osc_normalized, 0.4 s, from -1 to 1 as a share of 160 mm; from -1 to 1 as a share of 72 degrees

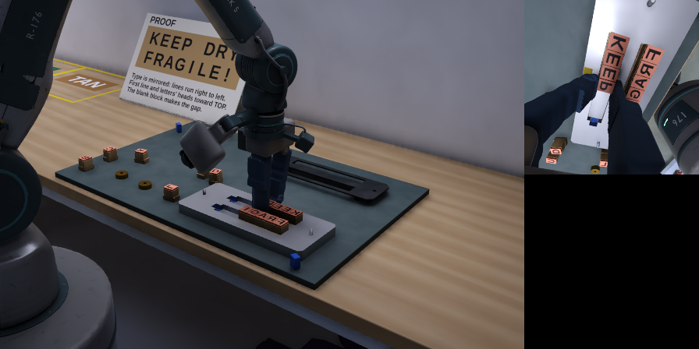R 452 -112 46, 0 1 -100, -100 -4 0, 20. Base. Camera -260 -699 523, 70 58 -41, 64 -77 1

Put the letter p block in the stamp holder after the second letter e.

[-0.002, -0.002, -0.009, 0.000, 0.008, 0.001, 0.33, 0.000, 0.000, 0.000]
